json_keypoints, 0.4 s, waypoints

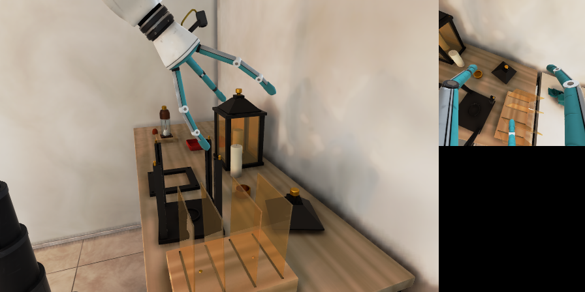R 557 -284 1126, 64 -9 -76, -26 -96 -10, 175, tips 0 -96 200, 83 48 200, -83 48 200. Camera 295 -761 1250, 41 84 -35, 90 -44 -1
{"arm": {"points": [479.9, -273.4, 1217.0, 582.1, -190.8, 1135.6, 531.5, -377.9, 1115.5], "thumb": [0.0, -96.2, 199.6], "index": [83.2, 48.0, 199.6], "middle": [-83.2, 48.0, 199.6]}}

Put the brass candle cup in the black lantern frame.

{"arm": {"points": [499.4, -237.7, 1230.3, 588.2, -145.4, 1143.7, 576.6, -340.0, 1143.9]}}
